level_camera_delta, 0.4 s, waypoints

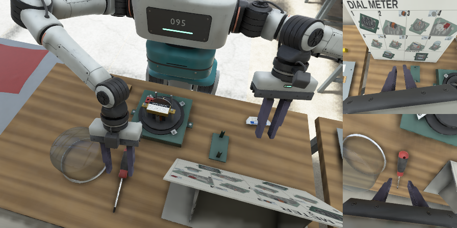R -147 637 213, -5 91 -42, 99 -1 -13, 56. L 259 511 274, -2 92 -38, -100 0 6, 22. Base. Camera 1586, 1 84 54, 100 -1 0

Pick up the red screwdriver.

R498550502500501501500 L500500500 B500500500
